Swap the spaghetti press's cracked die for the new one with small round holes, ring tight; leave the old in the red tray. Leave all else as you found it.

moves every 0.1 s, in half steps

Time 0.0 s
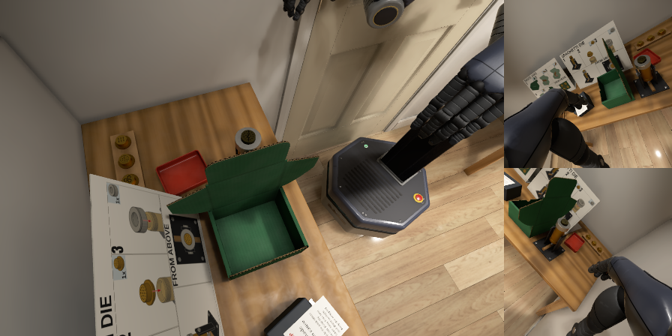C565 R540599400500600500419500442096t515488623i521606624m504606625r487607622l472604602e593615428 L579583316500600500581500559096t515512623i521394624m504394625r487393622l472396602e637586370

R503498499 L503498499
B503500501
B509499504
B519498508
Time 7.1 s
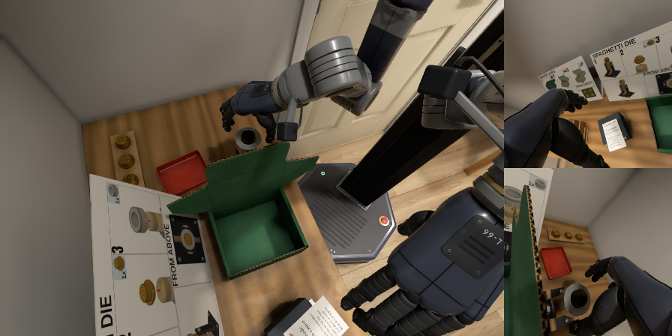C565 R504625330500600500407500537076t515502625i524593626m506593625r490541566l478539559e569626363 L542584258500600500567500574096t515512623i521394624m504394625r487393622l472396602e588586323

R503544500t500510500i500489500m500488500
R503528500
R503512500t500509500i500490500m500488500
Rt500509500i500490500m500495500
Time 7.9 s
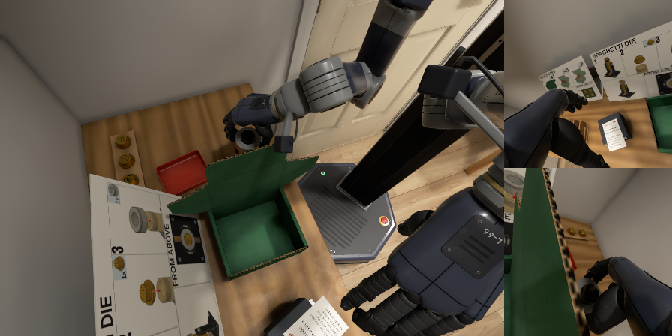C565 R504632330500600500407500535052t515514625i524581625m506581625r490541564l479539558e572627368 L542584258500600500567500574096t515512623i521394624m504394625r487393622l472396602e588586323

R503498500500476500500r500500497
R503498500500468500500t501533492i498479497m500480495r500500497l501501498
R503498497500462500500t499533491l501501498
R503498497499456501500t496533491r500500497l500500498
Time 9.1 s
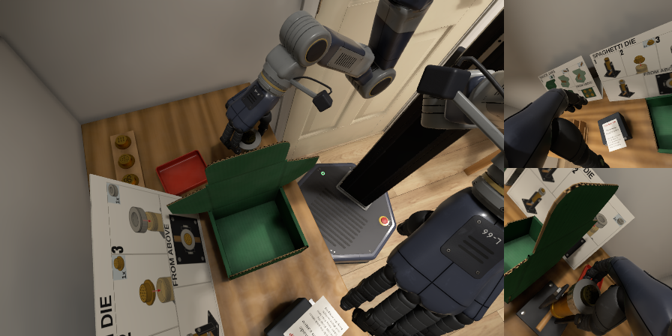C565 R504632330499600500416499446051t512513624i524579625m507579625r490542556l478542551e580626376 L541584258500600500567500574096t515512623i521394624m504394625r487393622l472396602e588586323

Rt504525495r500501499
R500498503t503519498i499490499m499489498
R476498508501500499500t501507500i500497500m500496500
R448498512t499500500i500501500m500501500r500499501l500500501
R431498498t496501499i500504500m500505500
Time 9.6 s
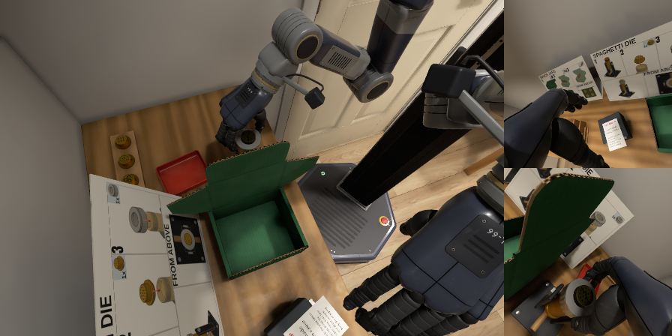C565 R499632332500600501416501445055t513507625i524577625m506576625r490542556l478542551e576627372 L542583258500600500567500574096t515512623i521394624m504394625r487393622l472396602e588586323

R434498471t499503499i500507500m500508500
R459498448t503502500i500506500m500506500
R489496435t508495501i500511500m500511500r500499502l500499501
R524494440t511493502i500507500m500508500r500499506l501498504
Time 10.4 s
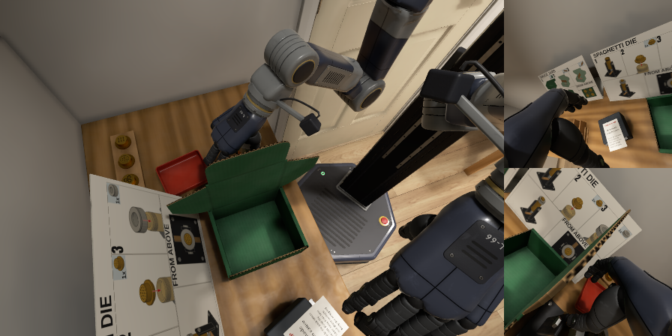C565 R499632318500600500416500445071t523505625i524590625m506590625r490540563l479539557e572627368 L542584258500600500567500574096t515512623i521394624m504394625r487393622l472396602e588586323

R507500556t499489498r500500502l500500502
R483500550r500500502
R467500538t496500500
R454498517t495504500r500500501l500500501
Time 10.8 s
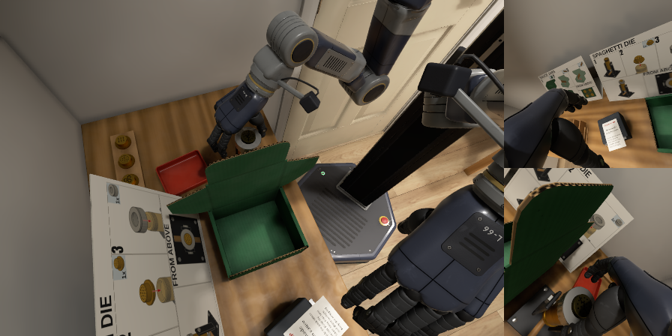C565 R497632330500600500416500446085t524491623i524590625m506590625r490540565l479539559e574627370 L542583259500600500567500574096t515512623i521394624m504394625r487393622l472396602e588586323

R446496493t494509501l500500501
R455496463t495513501
R475498439t502513501e475494463
R511498433t507510501
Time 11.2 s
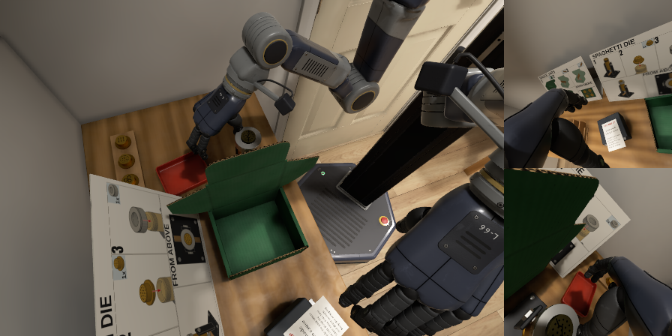C565 R487632325500600500416500445074t505501623i524590625m506590625r490540566l478539560e566626362 L541584259501600500568500574096t515512623i521394624m504394625r487393622l472396602e588586323

R542496443t512506501
R563496471t514498501
R568498504t511491501
R551500537t505488500
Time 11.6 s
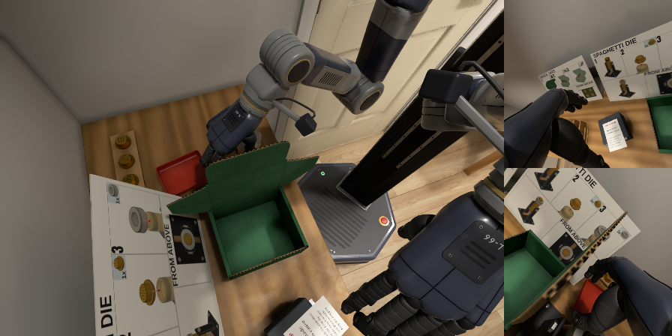C565 R497631317500600500416500445062t521514624i524590625m506590625r490540566l478539560e571626366 L542584257500600500567500574096t515512623i521394624m504394625r487393622l472396602e588586323

R526502554t500487500
R497502555t496490500
R476500546t494494500
R456498530
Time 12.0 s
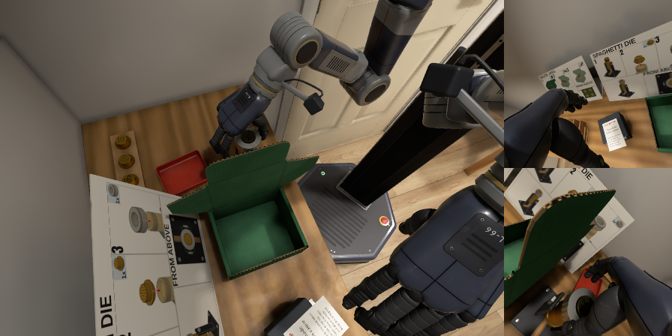C565 R499631328500600500416500445080t525495624i524590625m506590625r490540566l478539560e574627370 L542583259500600500567500574096t515512623i521394624m504394625r487393622l472396602e588586323

R444498510t492505501
R448498476t491511501
R463498449t497512501
R494496434t503512501
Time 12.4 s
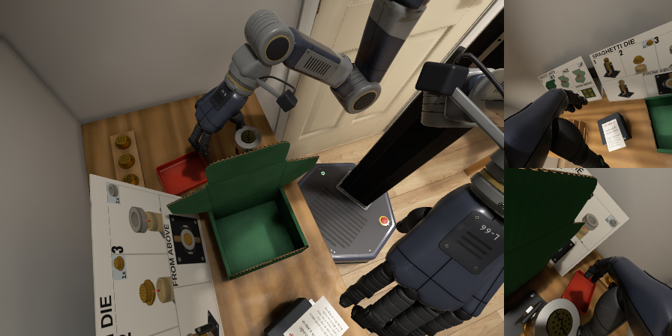C565 R488631327500600500416500445077t505499623i524590625m506590625r490540566l478539560e567626362 L541584259500600500568500574096t515512623i521394624m504394625r487393622l472396602e588586323

R526496437t509509501
R555496459t512503501
R569500488t513495501
R560502521t510487501
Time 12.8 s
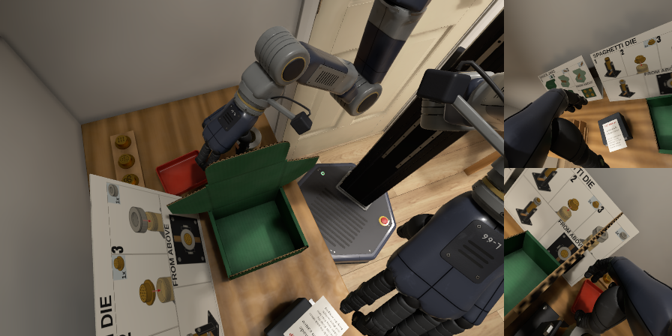C565 R496630317500600500417500445058t516517624i524590625m506590625r490540566l478539560e569626364 L542584257500600500567499574096t515512623i521394624m504394625r487393622l472396602e588586323

R541502547t504485500
R512502558t498485500
R485502554t494489499
R462502541t494496500
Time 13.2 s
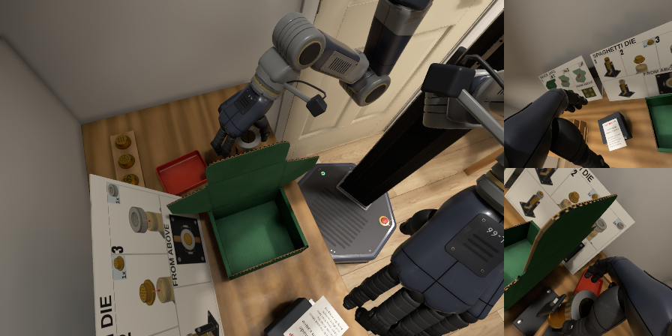C565 R500631327500600500416500446079t524496624i524590625m506590625r490540566l478539560e574627370 L542583259500600500567500574096t515512623i521394624m504394625r487393622l472396602e588586323

R448500520t493502500
R447498489t492507501
R455500460t496510501
R481498441t502510501
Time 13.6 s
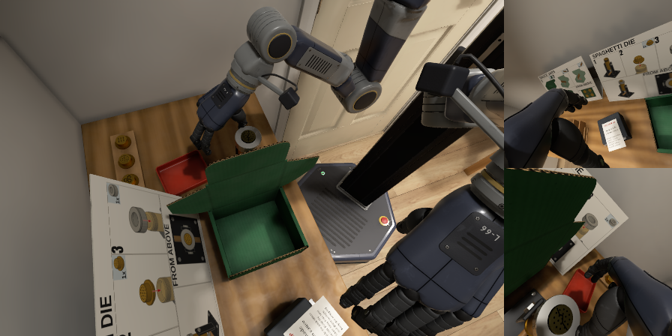C565 R488631328500600500416500445078t507497623i524590625m506590625r490540566l478539560e567626363 L541584259500600500568500574096t515512623i521394624m504394625r487393622l472396602e588586323

R513498436t507509501
R544498450t511504501
R563500474t512497501
R565502506t511489501
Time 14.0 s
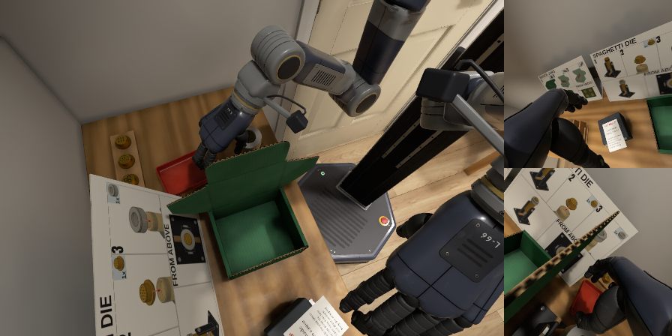C565 R494630317500600500417500445059t515516624i524590625m506590625r490540566l478539560e568626363 L541584258500600500567499574096t515512623i521394624m504394625r487393622l472396602e588586323

R556504536t502501500i499496500m500496500
R540504562t495503500i499488500m500488500
R526502571t493510500m500488500
R511500549t491498500i500489500m500488500
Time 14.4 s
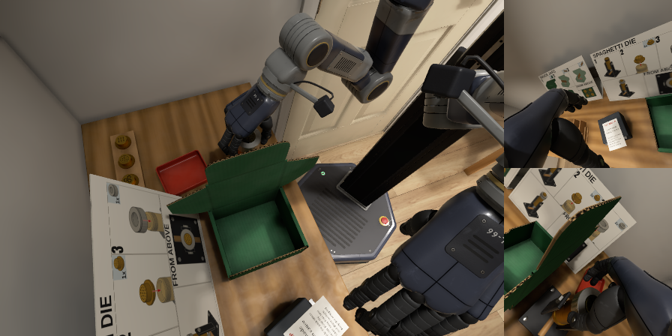C565 R504631328500600500416500446054t521512625i523581626m506581626r490540566l478539560e577627374 L542583258500600500567500574096t515512623i521394624m504394625r487393622l472396602e588586323

Rt495504500i500502500m500501500
Rt498515498i499496500m499493498r500500498l501501498
Rt502531494i499490499m499489497r500500497
R506496503t503535492i499486498m499486496l501501497
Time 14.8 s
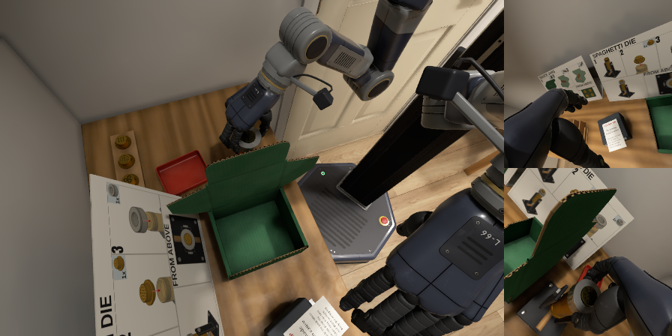C565 R504631330500600500416500445052t517514625i523580626m506581625r490540564l479539558e578627375 L541584258500600500567500574096t515512623i521394624m504394625r487393622l472396602e588586323

R503486503t504536490i499482496m499482495r500500497
R501468501i499481496m500481494r500500497l500500498
R499440504m500481495l500500498
R496420510500502500500i498481497r500500497l500500498
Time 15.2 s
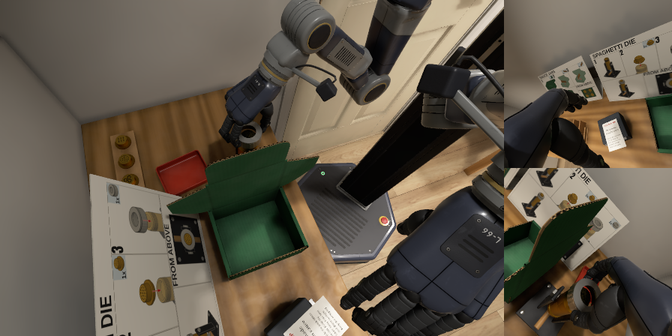C565 R504624330500600500416500446050t520515625i524580625m506581625r490540561l479540555e574627369 L541584258500600500567500574096t515512623i521394624m504394625r487393622l472396602e588586323

R489430523
R480456539500502500500t500533491i498483497m500483496r500501497l500501498
R468496555t500531492m500484496l500501498
R461534565t500530493i499484498r500501498l500501498
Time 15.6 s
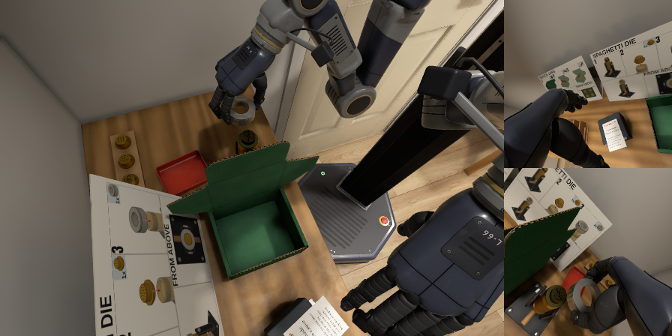C565 R498615339500600500415500447050t520515625i523580625m506580625r490541558l479541553e564625360 L541584258500600500567500574096t515512623i521394624m504394625r487393622l472396602e588586323

R461560568500502500500t500529493m500485497r499501498l500501498
R465572563
R469578556501502501500t500528494i499485498r499501499
R471584552501504501500r500502499
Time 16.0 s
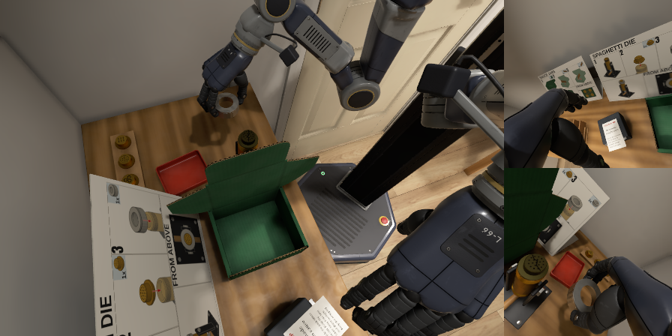C565 R490631353500600500415500448051t520515625i523580625m506581625r490542556l478542551e571626367 L541583258500600500567500574096t515512623i521394624m504394625r487393622l472396602e588586323

R472588550
R475588548499502501500
R476590543
R479594537501502501500
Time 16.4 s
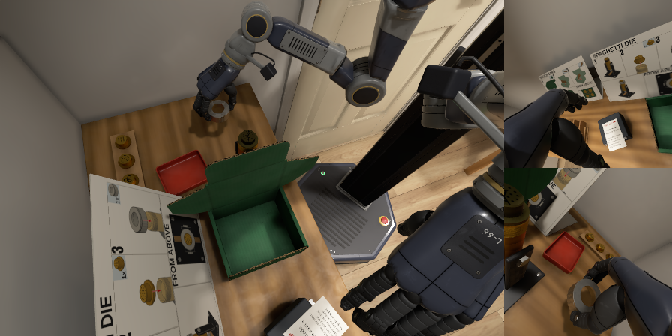C565 R484651364501600500414500449051t520514625i523580625m506580625r490543556l478542551e576627370 L541584258500600500567500574096t515512623i521394624m504394625r487393622l472396602e588586323

R483592530501504501500
R487586523
R493568513
R499548507t500522496i499489499m500489498
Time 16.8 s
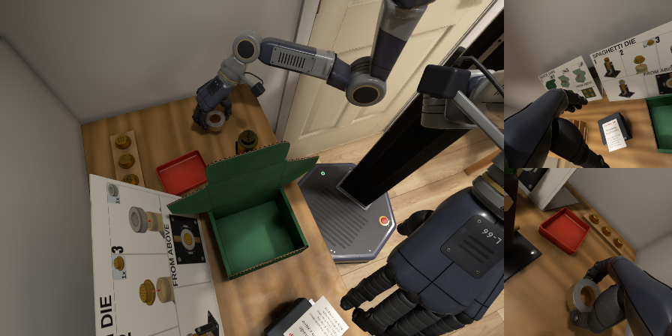C565 R480670369501600500413501451051t520514625i523580625m506580625r490543556l478542551e576627370 L541584258500600500567500574096t515512623i521394624m504394625r487393622l472396602e588586323

R503532503t500508499i500496499m500496499
R503520500t500499500i500501500m500501500
R501508499t500498500i500502500m500502500
Rt500497500i500503500m500503500
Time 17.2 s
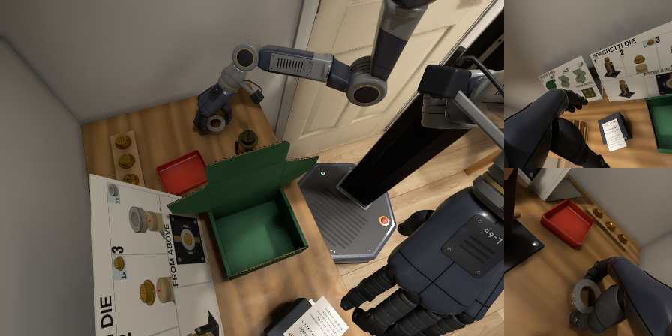C565 R480676369500600500413500451055t520512625i524581625m506582626r490543556l478542551e577627370 L542583258500600500567500574096t515512623i521394624m504394625r487393622l472396602e588586323

R503500500t500497500i500504500m500504500
Rt498491500i500507500m500507500r500498504l500498504
Rt496494500i500504500m500504500r500499503l500499503
R503498500t496497500r500498507l501498506
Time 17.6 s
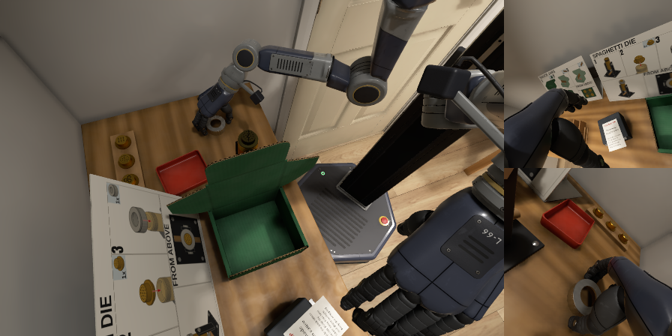C565 R480676369500600500413500451068t518505625i524587625m506588626r490542558l478540554e577627370 L541584258500600500567500574096t515512623i521394624m504394625r487393622l472396602e588586323

R503490500r500499504
R503478500r500500504l500500503
R504462496t499507500i500492500m500492500r500499504l500500503
R508442488t499510500i500488500m500488500
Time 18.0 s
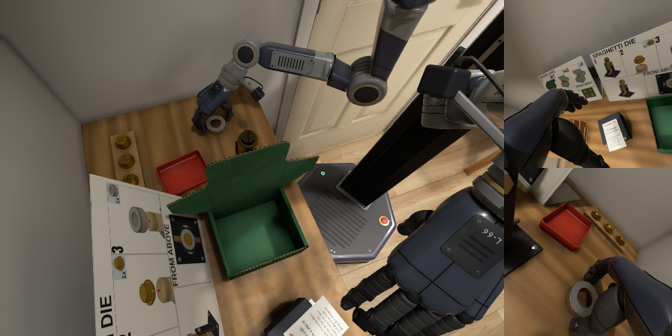C565 R480671369500600500413500451065t516506625i524586625m506586626r490541564l478540558e577627370 L541584258500600500567500574096t515512623i521394624m504394625r487393622l472396602e588586323

R518426478500496500500t499510500i500490500
R526416467t500503500
R531414455500496500500t500502500
R534416449500494500500t500503500
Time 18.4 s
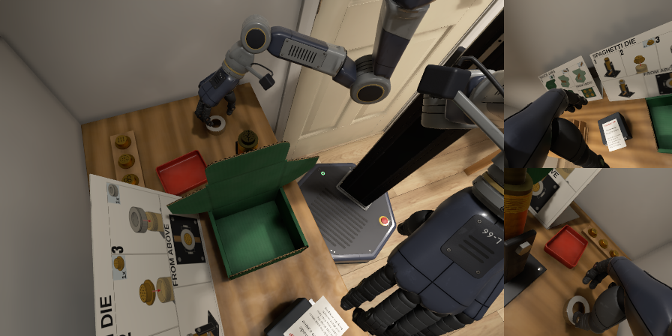C565 R485654362500600500414500449047t515514625i524576625m506576626r490540566l478539560e579627372 L542584258500600500567500574096t515512623i521394624m504394625r487393622l472396602e588586323

R535416448t500499500
R534418447499496499500t500504499i500497500m500497499r500500499l500500499
R535420445499494499500t500502500i500499500m501500500r500500501l501500500
R536420444r500500501
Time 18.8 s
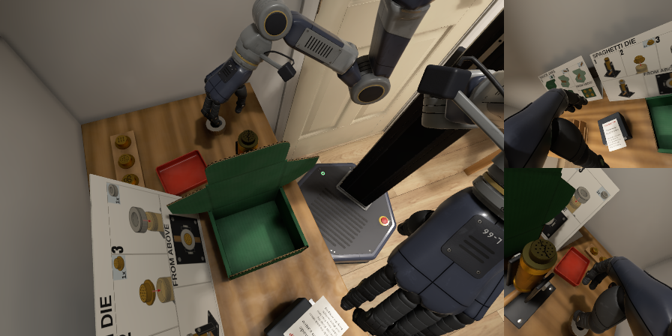C565 R492636350500600500416500445042t515517624i524574625m506574625r490540566l478539559e576627371 L542584258500600500567500574096t515512623i521394624m504394625r487393622l472396602e588586323

R539424441500496500500i500501500r500500501
R541426439500494500500i500501500m500501500
R539434441e462494456
R536448446499496499500
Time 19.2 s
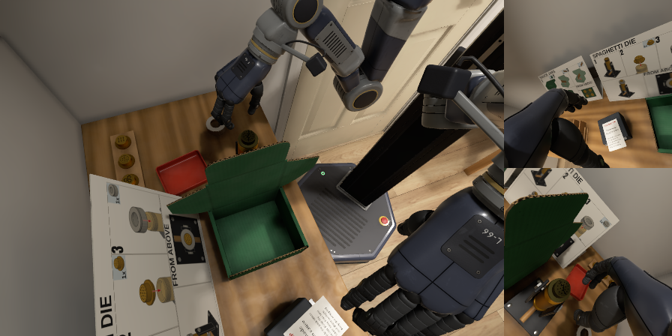C565 R500620336499600500418500443043t515518625i524575625m507576625r490540567l479539560e569626365 L542584258500600500567500574096t515512623i521394624m504394625r487393622l472396602e588586323

R528472458
R518496475500498500500
R510508490
hold
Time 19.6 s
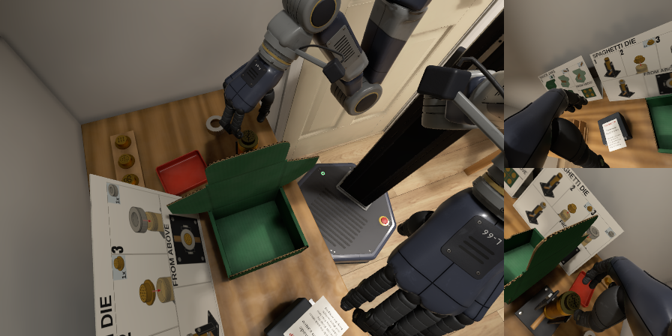C565 R504617330500600500419500442043t515518625i524576625m507576625r490540567l479539560e568626363 L542584258500600500567500574096t515512623i521394624m504394625r487393622l472396602e588586323

R503500500
hold
hold
R503510500
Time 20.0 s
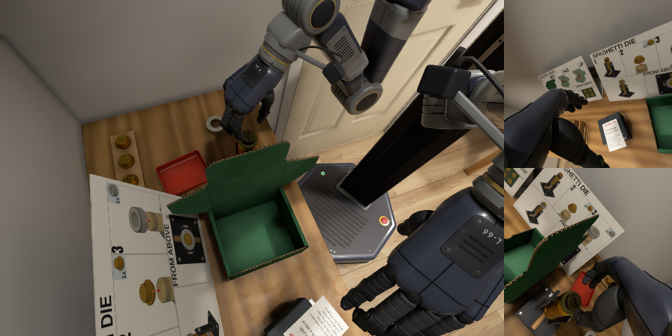C565 R504618330500600500419500442043t515518625i524576625m507576625r490540567l479539560e568626363 L541584258500600500567500574096t515512623i521394624m504394625r487393622l472396602e588586323

R504524501
R506536503
R504540501t500505500i500496500m500495500
R504534501500500500500t500513500i500488500m500488500
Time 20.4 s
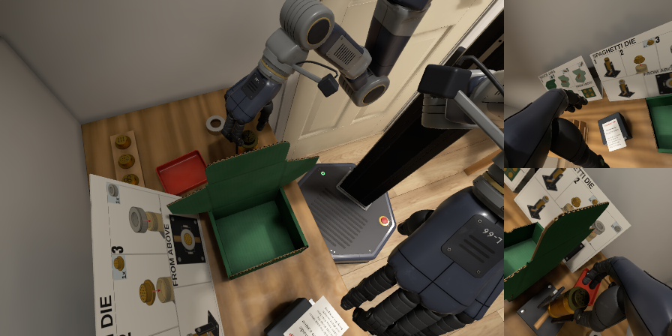C565 R504626330500600500419500441039t515520625i524574625m507574626r490540567l479539560e574627370 L542583258500600500567500574096t515512623i521394624m504394625r487393622l472396602e588586323

R503522500t500513500i500488500m500488500
R503510500t500505499i500498499m500498499r500500499
R503504500t501513496i499496498m499495497r500500498l500500498
Rt502525491i498491497m499490495r500500497
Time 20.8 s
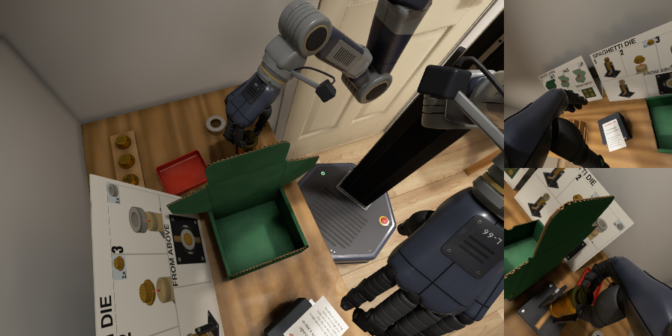C565 R504628330500600500419500441026t515527624i524568625m506568625r490540565l479539559e576627373 L542584258500600500567500574096t515512623i521394624m504394625r487393622l472396602e588586323

Rt503531488i498486496m499486495r500500497l500500497
R503496500t503530488i498485496m500486495r500500497
R503486500t503531487i498483495m500483494r500500497l501500498
R500472500500498500500r500500497l501501498
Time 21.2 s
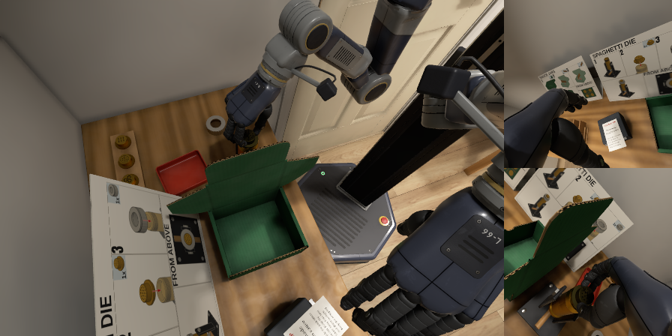C565 R504627330500600500419500441024t515529624i524567625m506568625r490540562l479539556e576627372 L541584258500600500567500574096t515512623i521394624m504394625r487393622l472396602e588586323

R492454500r500500497l501501498
R479444499500496500500t503530488r500500497l500500498
R455458496500494500500t503529488i498484495m499484493l500500498
R433482492500494500500t503529489m499484494r500501497l500500498
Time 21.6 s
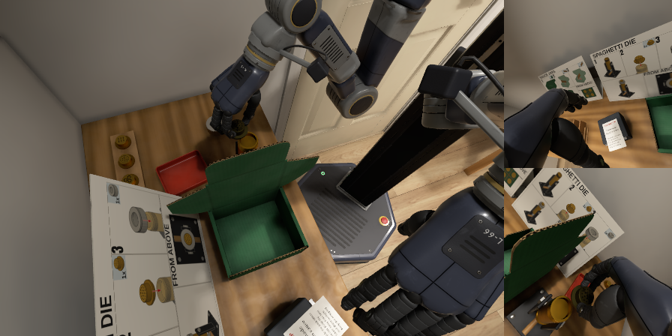C565 R496618329500600500421500438023t515529624i524567625m506568625r490540559l479540553e564625360 L542584258500600500567500574096t515512623i521394624m504394625r487393622l472396602e588586323

R421508494500494500500
R416530496501494501500t503528489i497486496m500485494l500501498
R421546494500494503500t503527490r499501499
R426554494499494501500
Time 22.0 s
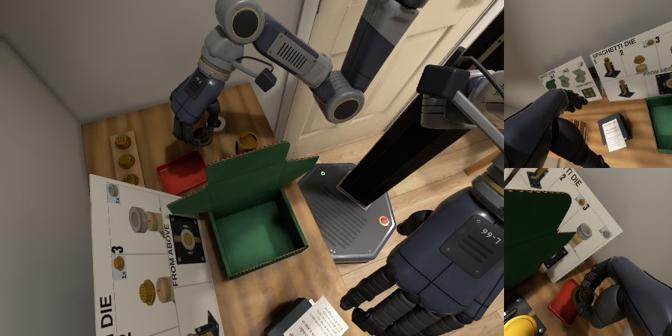C565 R477626328501600500424501435024t515529624i524567625m506568625r490541557l479541551e555622354 L541584258500600500567500574096t515512623i521394624m504394625r487393622l472396602e588586323

R432562494499494501500r499502499l500501500
R438570494500494503500
R446578496500494503500
R455582496500494503500
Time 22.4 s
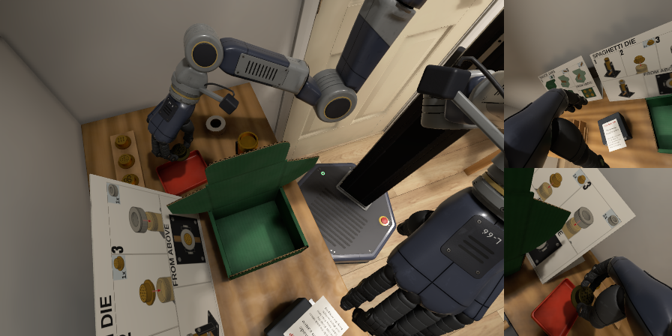C565 R463642327501600500428501431024t515529624i524567625m506568625r490543556l478542551e550620353 L541584258500600500567500574096t515512623i521394624m504394625r487393622l472396602e588586323

R469582498499494501500
R480578498499494501500t502526490m499486494
R492558500
R500536500500498503500
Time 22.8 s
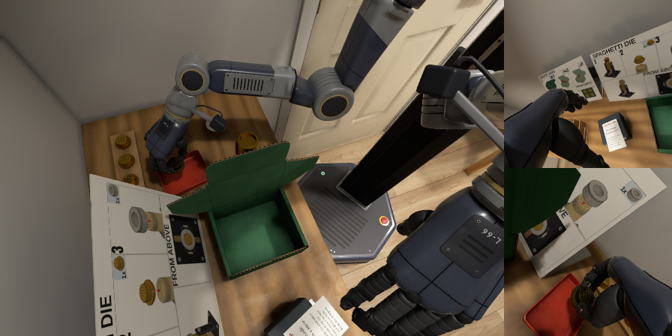C565 R458657327501600500430500428024t515529624i523567625m505568625r490543556l478542551e549620354 L541584258500600500567500574096t515512623i521394624m504394625r487393622l472396602e588586323

R504516501
hold
R503498500
Rt502527490
